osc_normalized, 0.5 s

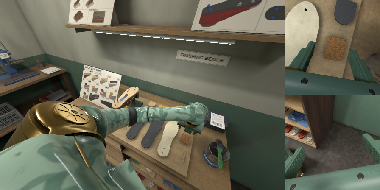R 310 -425 66, 60 53 -61, 77 -60 24, 110. L 524 186 100, 29 12 -95, 38 -93 0, 66. Base. Head 52 37. Camera 111 67 615, 49 62 -61, 78 -62 0

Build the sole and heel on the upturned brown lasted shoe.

[0.000, 0.000, 0.000, 0.000, 0.000, 0.000, -1.00, 0.021, -0.057, -0.137, 0.000, 0.000, 0.000, -0.19, 0.000, 0.000, 0.000, 0.000, 0.000]
